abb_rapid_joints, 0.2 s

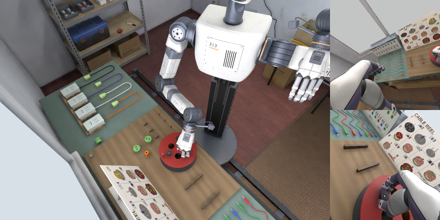R joints 13 15 -51 110 -8 -81 49, 442 -21 98, 0 1 -100, 100 8 0, 16, tips 17 31 124, 23 61 125, 5 63 125, -10 43 55, -22 42 50. L joints 129 88 -57 143 119 -110 60, 249 301 568, 0 0 -100, -100 0 0, 96, tips 15 12 123, 21 -106 124, 4 -106 125, -13 -107 122, -28 -104 102. Torso joints 826. Base. Camera 908 164 1177, -49 -32 -81, -46 89 -7
T_ROB_R: MoveAbsJ [12.5,15.2,-50.7,110.3,-8.0,-81.0,49.2], vmax, fine, tool0;
T_ROB_R: g_MoveTo 16.1;
T_ROB_R: Set_thumb [16.5,30.9,123.8];
T_ROB_R: Set_index [23.0,61.0,124.6];
T_ROB_R: Set_middle [5.0,63.0,125.0];
T_ROB_R: Set_ring [-9.7,42.8,55.4];
T_ROB_R: Set_little [-22.1,42.3,50.5];
T_ROB_L: MoveAbsJ [128.7,88.3,-57.5,143.2,118.6,-109.7,60.0], vmax, fine, tool0;
T_ROB_L: g_MoveTo 96.0;
T_ROB_L: Set_thumb [15.1,12.0,123.1];
T_ROB_L: Set_index [21.1,-105.7,124.2];
T_ROB_L: Set_middle [4.0,-106.2,125.3];
T_ROB_L: Set_ring [-12.5,-106.9,121.5];
T_ROB_L: Set_little [-28.1,-104.4,102.2];
Set_torso [825.7];
Set_base [0.0,0.0,0.0];

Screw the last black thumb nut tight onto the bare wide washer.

T_ROB_R: MoveAbsJ [12.0,14.4,-50.4,109.9,-9.8,-82.2,50.9], vmax, fine, tool0;
T_ROB_R: g_MoveTo 0.7;
T_ROB_R: Set_thumb [24.5,61.9,109.9];
T_ROB_R: Set_index [20.4,42.7,117.6];
T_ROB_R: Set_middle [5.0,47.4,117.8];
T_ROB_R: Set_ring [-9.9,42.6,55.5];
T_ROB_R: Set_little [-21.6,41.8,51.0];
T_ROB_L: MoveAbsJ [128.8,88.1,-57.5,143.2,118.6,-109.7,60.2], vmax, fine, tool0;
Set_base [0.0,-0.1,0.0];
